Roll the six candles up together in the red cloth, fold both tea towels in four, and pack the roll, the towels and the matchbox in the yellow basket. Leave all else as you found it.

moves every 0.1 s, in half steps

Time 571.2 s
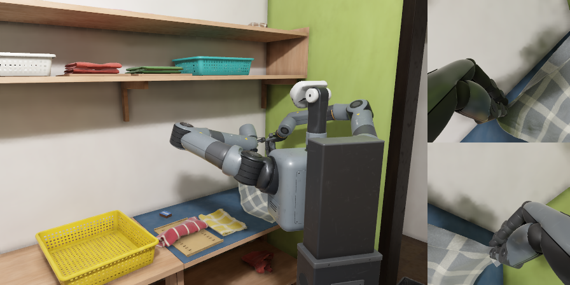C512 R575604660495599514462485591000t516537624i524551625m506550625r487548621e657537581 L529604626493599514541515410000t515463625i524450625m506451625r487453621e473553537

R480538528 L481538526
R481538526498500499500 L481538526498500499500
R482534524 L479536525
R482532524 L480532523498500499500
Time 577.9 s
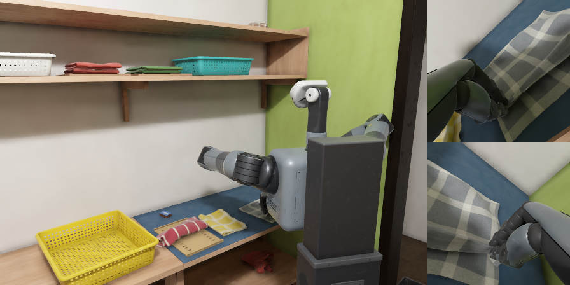C512 R607657638495600508452491587000t516537624i524551625m506550625r487548621e677553579 L567656597494600508555510417000t515463625i524450625m506451625r487453621e497582563

R512514491 L510512490
R507508495 L507508492502498501500
hold
L498502499500500500500
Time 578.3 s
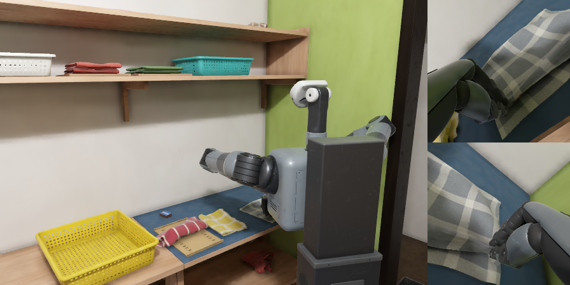C512 R608658637496599509451490587000t516537624i524550625m506550625r487548621e679554578 L568658596494599508556511418000t515463625i524450625m506451625r487453621e499584564

R500500500 L498500499
hold
hold
R504500497t503519493i499487495m500495497 L501500498t503480493i499511496m500505498r500499500
R505500496t502509496i500497498m500503499r499508501 L502500496t503490496i500502499m500496500r499492501
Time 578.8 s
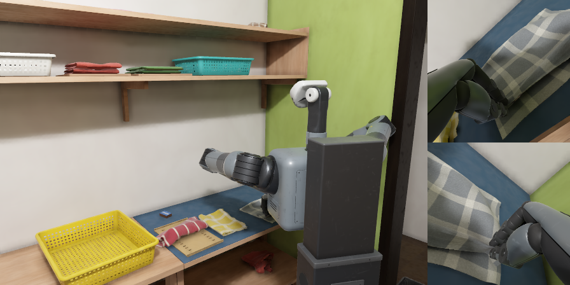C512 R608658637496599509451490587000t516537624i524551625m506550625r487548621e679554578 L568658596494599508556510418000t515463625i524450625m506451625r487453621e499584564

R503500495t501493499i501514501m500512500r498520502 L504500493t502507499i502484502m500485501r498480502
R503500495t501483500i502523501m500523501r498523501 L504500493t502517499i502477501m500475500r498478501
R503500495t501481500i502525499m500519500r498520500 L503500495t501520500i502476499m500479500r498481499
R502500492t500487501i501515499m500513500r499510498 L505498496t500513500i501486498m500487499
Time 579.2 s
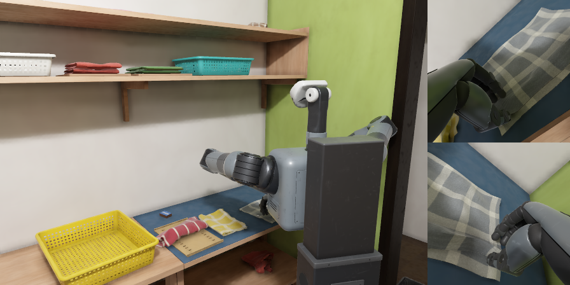C512 R609658636496599509451490587030t517523623i526570625m506570625r485571622e681554577 L569658595494599508556510418030t517477624i526431625m506429625r485430622e500585564

R502500492t500495500 L506498494
R503500495t500499500i500501500 L504500493m500499500
R503500495 L503500495
R503500495 L503500495
